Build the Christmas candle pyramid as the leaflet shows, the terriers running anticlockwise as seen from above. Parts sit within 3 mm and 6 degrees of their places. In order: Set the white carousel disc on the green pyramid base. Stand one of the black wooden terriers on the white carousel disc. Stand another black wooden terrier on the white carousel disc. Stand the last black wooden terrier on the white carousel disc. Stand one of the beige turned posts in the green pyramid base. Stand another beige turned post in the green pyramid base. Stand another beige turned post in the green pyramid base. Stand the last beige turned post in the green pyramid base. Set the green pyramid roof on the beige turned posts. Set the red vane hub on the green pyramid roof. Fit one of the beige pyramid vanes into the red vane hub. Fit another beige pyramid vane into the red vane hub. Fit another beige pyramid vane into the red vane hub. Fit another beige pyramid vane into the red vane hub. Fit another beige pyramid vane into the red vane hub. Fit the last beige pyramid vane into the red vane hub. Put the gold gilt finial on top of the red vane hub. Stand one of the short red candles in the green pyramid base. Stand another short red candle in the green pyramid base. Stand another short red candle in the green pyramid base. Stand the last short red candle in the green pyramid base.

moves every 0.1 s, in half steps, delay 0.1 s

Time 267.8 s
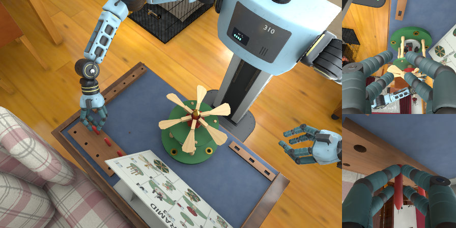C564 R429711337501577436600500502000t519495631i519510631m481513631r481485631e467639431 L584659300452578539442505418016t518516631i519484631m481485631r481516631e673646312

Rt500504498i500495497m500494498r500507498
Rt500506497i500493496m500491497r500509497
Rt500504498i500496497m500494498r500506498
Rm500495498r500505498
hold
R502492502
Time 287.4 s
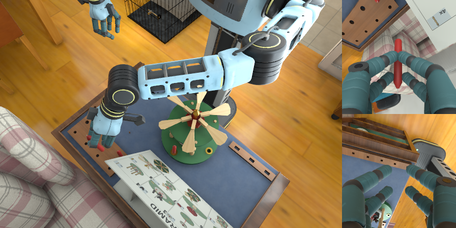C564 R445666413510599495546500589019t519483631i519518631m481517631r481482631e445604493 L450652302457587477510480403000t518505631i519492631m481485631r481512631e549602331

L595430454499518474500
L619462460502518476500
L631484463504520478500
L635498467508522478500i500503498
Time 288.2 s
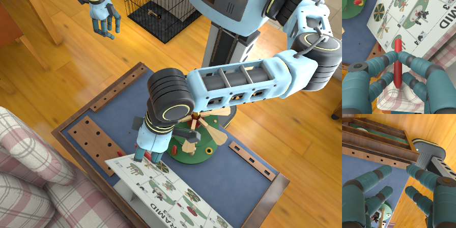C564 R445665413511599495546500589019t519483631i519518631m481517631r481482631e445604493 L487639289478597489480485403000t518505630i519491630m481485631r481512631e571594321

L640506477518528486500
L640504477520528490500
L638502479522530494500
L638500479524530498500
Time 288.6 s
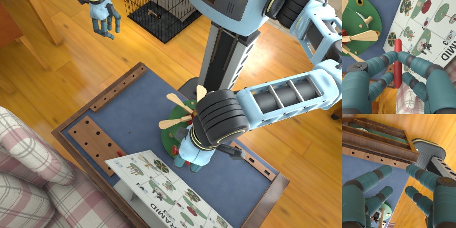C564 R445666413511599495546500589019t519483631i519518631m481517631r481482631e445604493 L511639285485599502463496407000t518504630i519491630m481485631r481512631e588596317

L636504483524530500500
L632522489524530504500
L620546498524530508500i500504499
L592578512524530514500
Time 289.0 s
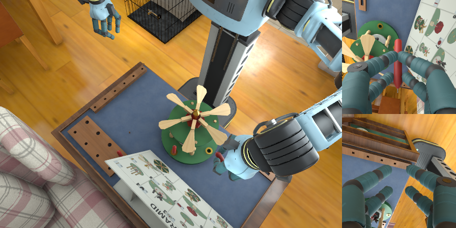C564 R445665413510599495546500589019t519483631i519518631m481517631r481482631e445604493 L535640283486597518447508416000t518504630i519491630m481485631r481512631e603600317

L559604527524530516500
L527622537524528520500
L507626542522526522500e514536502
L499628544520522524500
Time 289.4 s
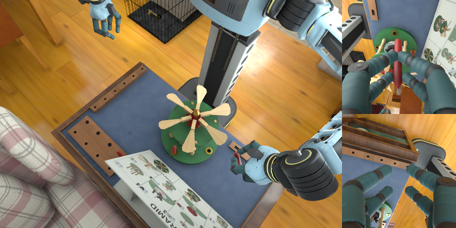C564 R445665413510599495546500589019t519483631i519518631m481517631r481482631e445604492 L547656286482592536431514429000t518505630i519491631m481485631r481512631e613609318

L497626544517520526500
L497628544515518528500
L495626542513518530500
L491620544511516528500
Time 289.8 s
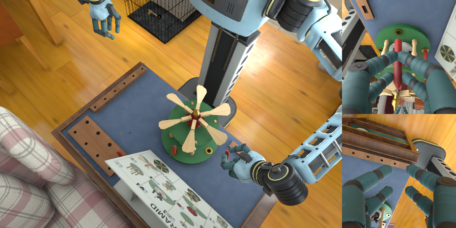C564 R445665413510599495546500589019t519483631i519518631m481517631r481482631e445604492 L546679294474583549420510441000t518505630i519492631m481485631r481512631e615615318

L487606548508512524500
L479574554506506516500
L475542556502502510500
L479518540
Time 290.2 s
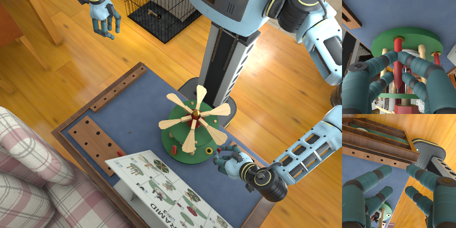C564 R445665413510599495546500589019t519483631i519518631m481517631r481482631e445604492 L543698302467576557414502448000t518505630i519492631m481485631r481512631e613623318

L488508522
L498504506500500500500
hold
Lt500499499
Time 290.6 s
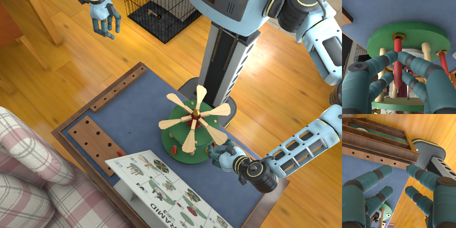C564 R445665413510599495546500589019t519483631i519518631m481517631r481482631e445604492 L540700308466575557414500448000t518505630i519492631m481485631r481512631e613624318

hold
L500498502
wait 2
L498498502
hold
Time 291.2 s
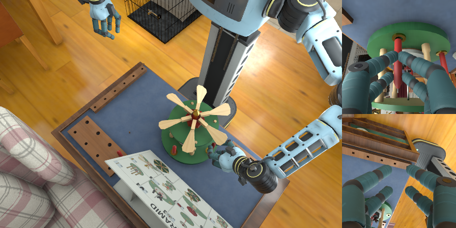C564 R445665413510599495546500589019t519483631i519518631m481517631r481482631e445604492 L540700307466575557414500449000t518505630i519492631m481485631r481512631e613624318

Lt500498499
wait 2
L498500504
hold
L498502506
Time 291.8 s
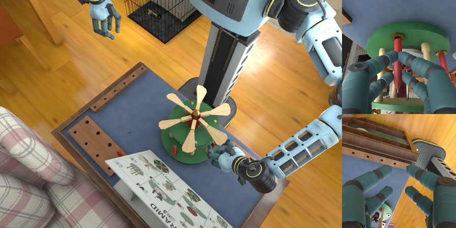C564 R445665413510599495546500589019t519483631i519518631m481517631r481482631e445604492 L540700308466575557414500449000t518505630i519492631m481485631r481512631e612624318

L500504504
L500508502
L500510502
L500514502
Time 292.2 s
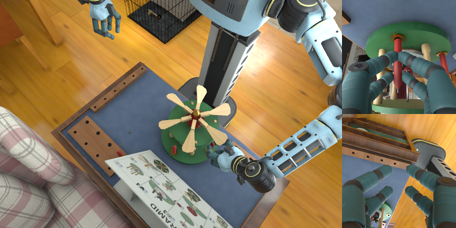C564 R445665413510599495546500589019t519483631i519518631m481517631r481482631e445604492 L539702308466575557414500449000t518505630i519492631m481485631r481512631e612624318

L502518502
L502522502
L502520502
L502514502
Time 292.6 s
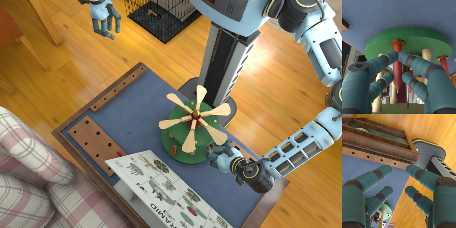C564 R445665413510599495546500589019t519483631i519518631m481517631r481482631e445604492 L539705308466575557414500449000t518505630i519492631m481485631r481512631e611626318

L502506502
hold
hold
hold
R508506478498502494500t500494500i500505500m500506500r500494500
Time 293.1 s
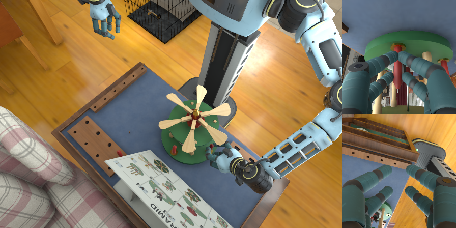C564 R445665413510599495546500589019t519483631i519518631m481517631r481482631e445604492 L540706308466575557414500449000t518505630i519492631m481485631r481512631e610626318

R515514452498502486500t500492500i500507500m500508500r500493500 L500498500t500502500i500500499m500502499r500499499
R527526423496506476500 Lt500509501i500494500m500499500r500503500
R532538405491510470500t500497500 L502496498t500513501i500490501m500498500r500505500
R534546397487514464500 L508484490m500498501r500505501
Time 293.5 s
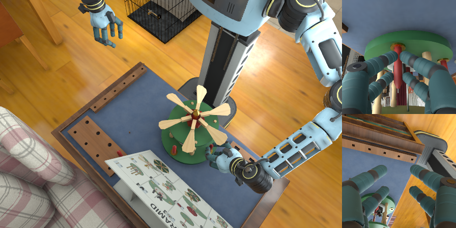C564 R448669404520598493548496588033t519475631i519524631m481524631r481476631e442602485 L539706308466575557414500449005t518511631i519489630m481484631r481514631e610626318

R534546395483518464500r500499500 L518470480m500498500r500503500
R530544395481522466500e486526420 L529454469498496496500
R526542395479526468500e491532426 L545446465494490488500i500499500
R518542396477528472500e495536436 L569444465488480476500t500499500
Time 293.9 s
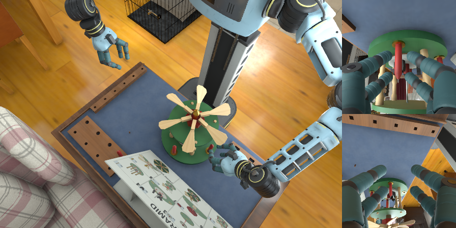C564 R454677385539591483556492583034t519475631i519525631m481525631r481475631e439605470 L543701303466576556415501447020t518519631i519482631m481482631r481517631e612625318

R514540398476532476500 L591448470483472464500
R508540398476534480500 L606452474479466460500
R504538398476536484500 L610456478479464460500
R496540396476538486500 L598464480481468468500
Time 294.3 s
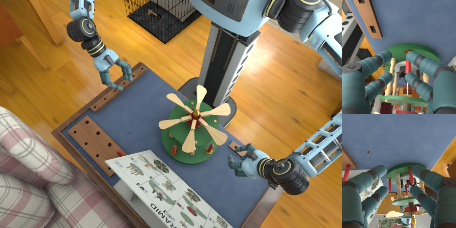C564 R457684366546581464569493572034t519475631i519525631m481525631r481475631e439612459 L559692297474587542427510433019t518518631i519482631m481482631r481517631e624619323

R492540396476540488500 L582472484486476476500
R486542396476540492500 L550484491492486486500
R484542394478540494500 L524492498
R482544392480540496500
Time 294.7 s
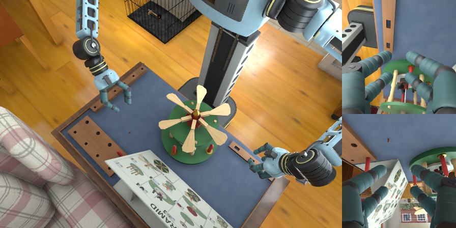C564 R455691347541572444583496556034t519475631i519525631m481525631r481475631e440620449 L572688294481593531438513422019t518518631i519482631m481482631r481517631e635617330

R482546392480540496500
R482546394482538498500
R486548402486534500500
R492544418490526500500
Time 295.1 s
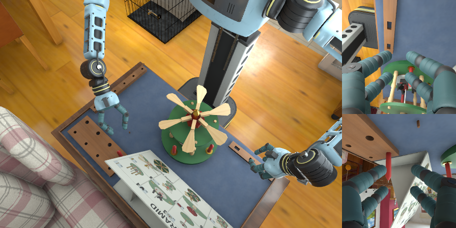C564 R452699327528564429593499536034t519475631i519525631m481525631r481475631e446630437 L572688294481593531439514422019t518518631i519482631m481482631r481517631e635617330

R501540440
R503524466
hold
hold
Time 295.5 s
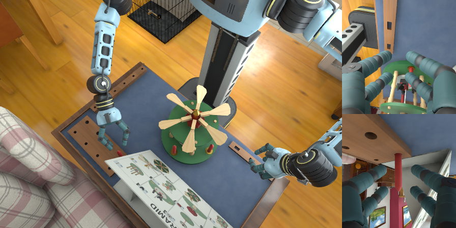C564 R452705316522562425596499528034t519475631i519525631m481525631r481475631e455639426 L572688294481593531439514422019t518518631i519482631m481482631r481517631e635617330

hold
hold
R502508492t500505500i500494500m500495500r500505500
R506518482
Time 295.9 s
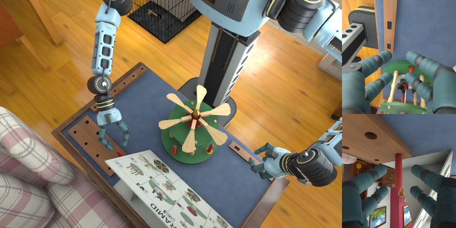C564 R451705316522562424596500528033t519475631i519525631m481525631r481475631e456639426 L572688294481593531439514422019t518518631i519482631m481482631r481517631e635617330

R508520478t500505500i500494500m500495500r500505500
R508516482t500505500i500494500m500495500r500505500
R504510492t500505500i500494500m500495500r500505500
Rt500505500i500494500m500495500r500505500
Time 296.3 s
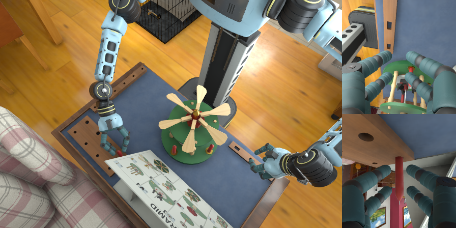C564 R453709312522562425596500528019t519482631i519517631m481519631r481481631e462642420 L572688294481593532439514422019t518518631i519482631m481482631r481517631e635617330

Rt500505500i500494500m500495500r500505500
R502498504t500505500i500494500m500495500r500505500
Rt500505500i500494500m500495500r500505500
Rt500505500i500494500m500500499r500500499
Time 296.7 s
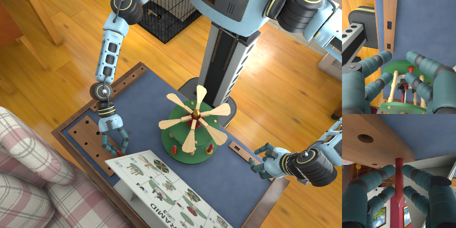C564 R452709312522562424596500528006t519488631i519510631m481514631r481486631e464643419 L572688294481593531439514422019t518518631i519482631m481482631r481517631e635617330

Rt500505500i500495500m500500499r500500499
Ri500498499m500498499r500502499
Rt500505497i500491495m500488496r500512496
Rt500513492i500479487m500476489r500524489
Rt500515491i500476485m500474487r500526487
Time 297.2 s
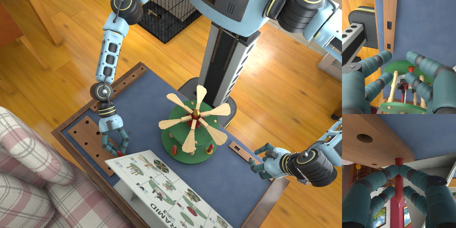C564 R453709312522562424596500528000t519493631i519505631m481513631r481488631e464643419 L572688294481593532439514422019t518518631i519482631m481482631r481517631e635617330

Rt500508496i500486493m500483493r500516493
Rt500500499i500496498m500493498r500506498
Rt500499500i500499499m500495499r500505499
hold
Rm500494498
Rr500506498
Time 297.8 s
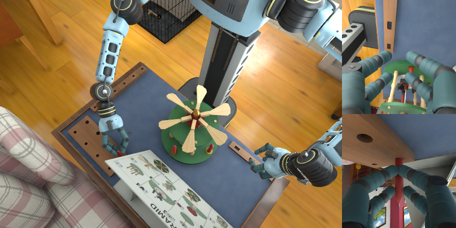C564 R453709312522562424596500528000t519492630i519506630m481514631r481487631e464643419 L572688294481593531439514422019t518518631i519482631m481482631r481517631e635617330

R500494504
R500490504
R500482504i500497499
R502474504
R504464506498502500500
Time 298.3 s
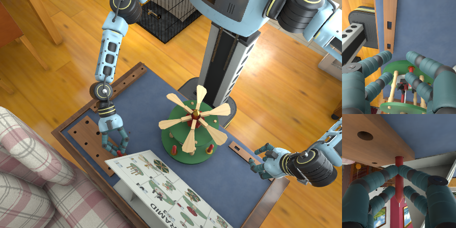C564 R452708312522562424596500528000t519492630i519506630m481514631r481487631e463642420 L572688294481593532439514422019t518518631i519482631m481482631r481517631e635617330

R506456510
R524452524494500500500
R551456545486498500500
R577464564480500500500
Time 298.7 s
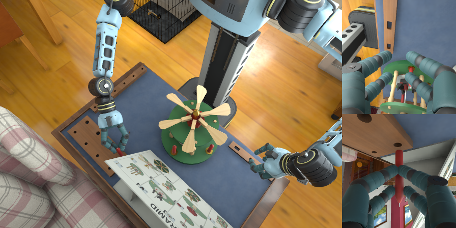C564 R454701313521561423596501527000t519492630i519505630m481514631r481487631e456637424 L572688294481593532439514422019t518518631i519482631m481482631r481517631e635617330

R592470578476500498500t500502500i500497499 L500498504
R598474584476502496500i500496499
R598478586476504494500
R594480588478508492500t500502499
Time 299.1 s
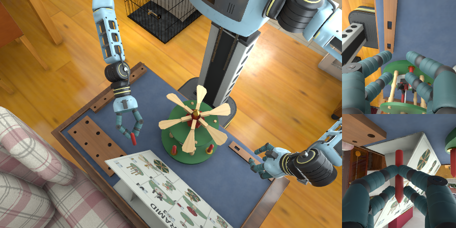C564 R468696325520550416597504525000t519492631i519505630m481514631r481487631e446627435 L572688294481593532439514422019t518518631i519482631m481482631r481517631e635617330

R588484592482510492500
R582488598486512492500
R578492602492514492500e487524548
R580498600498516492500e491542550
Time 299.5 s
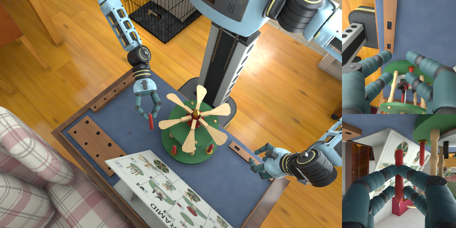C564 R483693340516540410598503519000t519492630i519505631m481514631r481487631e443623441 L572688294481593532439514422019t518518631i519482631m481482631r481517631e635617330

R586502592502516494500e499554538
R594508582508514496500e512554506
R601512570512514498500e519548474
R611516556516512498500e531548445
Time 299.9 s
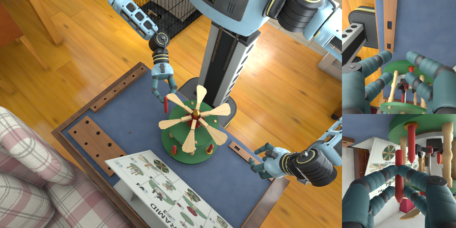C564 R498693357509540409600499509000t519492630i519505631m481514631r481487631e442631448 L572688295481593532439514422019t518518631i519482631m481482631r481517631e635617330

R617518542518510500500e547552425
R618518520520506500500e560552413
R618520496522504502500e574548405
R607520468524502504500
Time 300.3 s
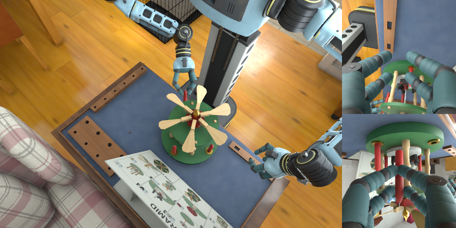C564 R518696365503549413600498502000t519492630i519505631m481514631r481487631e450640436 L572688294481593531439514422019t518518631i519482631m481482631r481517631e635617330

R595518444524500504500
R571514433518500504500
R541510431510498502500
R517506446
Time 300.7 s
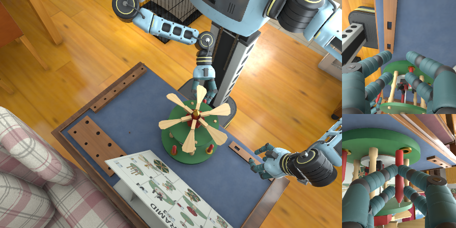C564 R535700356501561420600500501000t519492630i519505631m481514631r481487631e464646421 L572688294481593531439514422019t518518631i519482631m481482631r481517631e635617330

R501506470502498500500
R498504490
R498502500500500500500
R498500502
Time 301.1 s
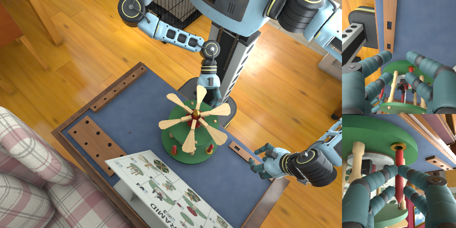C564 R537701349501563422600500501000t519492630i519505631m481514631r481487631e468646418 L572688294481593531439514422019t518518631i519482631m481482631r481517631e635617330

hold
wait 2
R500500504i500497499
R500502504
R500504504
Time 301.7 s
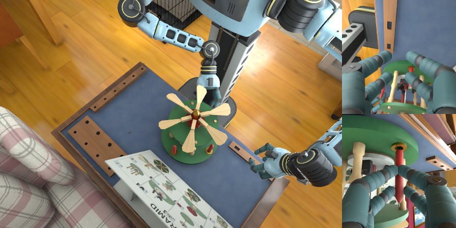C564 R537702349501562422600500501000t519492630i519505631m481514631r481487631e468646418 L572688294481593531439514422019t518518631i519482631m481482631r481517631e635617330

R498504504
R498506504
R500510504
R500514504
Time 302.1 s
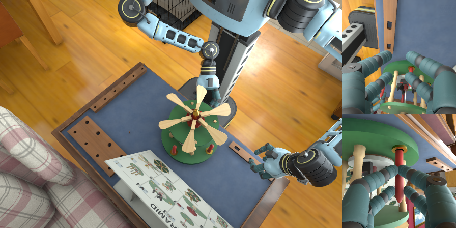C564 R537703350501562422600500501000t519492630i519505631m481514631r481487631e468646418 L572688294481593531439514422019t518518631i519482631m481482631r481517631e635617330

R502518502
R500520502
R500520502e506504498
R500514504
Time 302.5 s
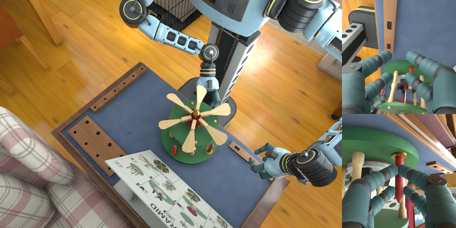C564 R537706349501562422600500501000t519492630i519505631m481514631r481487631e469648418 L572688294481593531439514422019t518518631i519482631m481482631r481517631e635617330

hold
hold
hold
Rt500499500i500500499m500497498r500503498
Rt500488501i500513501m500508500r500492500
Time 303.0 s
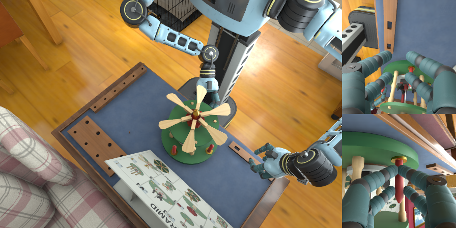C564 R537707350501562422600500501000t519492630i519505631m481513631r481487631e469648418 L572688294481593531439514422019t518518631i519482631m481482631r481517631e635617330

Rt500475501i500527501m500520500r500479500
R498496506t500473500i500530500m500523500r500476500
R498486518
R497472534
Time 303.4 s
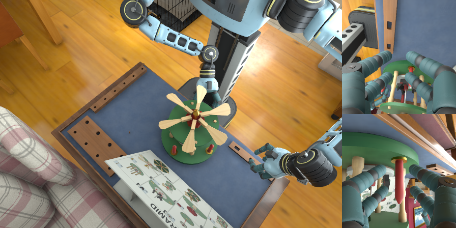C564 R537707350501562422600500501041t519470632i519527632m481529632r481471632e469648418 L572688294481593532439514422019t518518631i519482631m481482631r481517631e635617330

R491462548502500500500
R479458556508500500500i500502500
R451456561514500502500
R423456562522500502500e427438543
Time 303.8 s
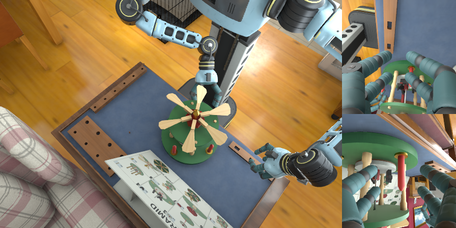C564 R536702357501564423600500501059t519462631i519538631m481537631r481462631e465646421 L572688294481593532439514422019t518518631i519482631m481482631r481517631e635617330

R403458560526500501500e417422558
R393460556530500501500
R391462556534498503500
R391462554536498503500
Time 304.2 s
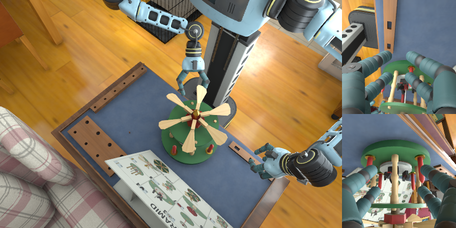C564 R520695367501574433600501502060t519462631i519538631m481538631r481462631e451634430 L572688294481593532439514422019t518518631i519482631m481482631r481517631e635617330

R393462554538498503500
R391464552538500501500
R391464552540500501500
R391462552540500501500
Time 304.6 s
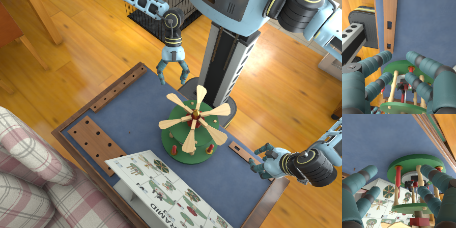C564 R501689377500587451600502504060t519462631i519538631m481538631r481462631e441618446 L572688294481593532439514422019t518518631i519482631m481482631r481517631e635617330

R391462552538498501500
R391462552538498501500e497454570
R391462554536498501500e501462566
R393462554536500501500
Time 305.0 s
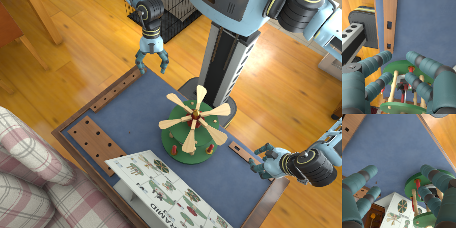C564 R482683386499596472600502505060t519462631i519538631m481538631r481462631e439608461 L572688294481593532439514422019t518518631i519482631m481482631r481517631e635617330

R391464554534500501500
R393466552530500499500
R401470550526498499500
R417474542520500502500
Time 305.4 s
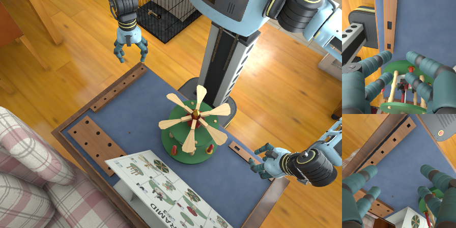C564 R463676395499600491600501506060t519462631i519538631m481538631r481462631e439605471 L572688294481593532439514422019t518518631i519482631m481482631r481517631e635617330

R447484529512500502500
R474492515506500502500
hold
hold
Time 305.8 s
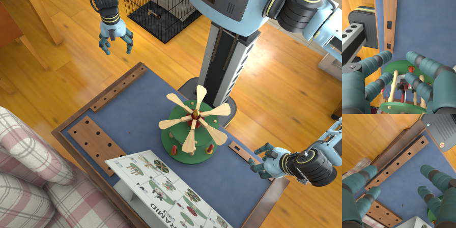C564 R452673401499600500600501506060t519462631i519538631m481538631r481462631e440605475 L572688294481593531439514422019t518518631i519482631m481482631r481517631e635617330

hold
hold
hold
R500500502
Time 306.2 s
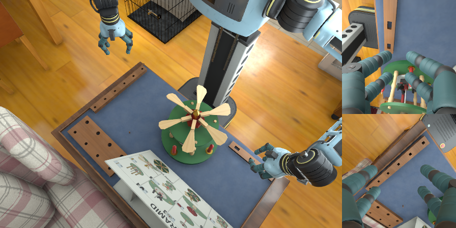C564 R451673401499600500600501506060t519462631i519538631m481538631r481462631e440605475 L572688294481593531439514422019t518518631i519482631m481482631r481517631e635617330

hold
hold
R502500502
hold
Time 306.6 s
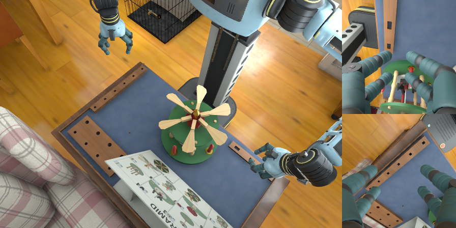C564 R451673401499600500600501506060t519462631i519538631m481538631r481462631e440605475 L572688294481593531439514422019t518518631i519482631m481482631r481517631e635617330

hold
hold
hold
hold
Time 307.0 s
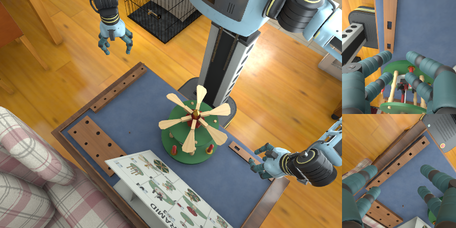C564 R451673401499600500600501506060t519462631i519538631m481538631r481462631e440605475 L572688294481593531439514422019t518518631i519482631m481482631r481517631e635617330

done
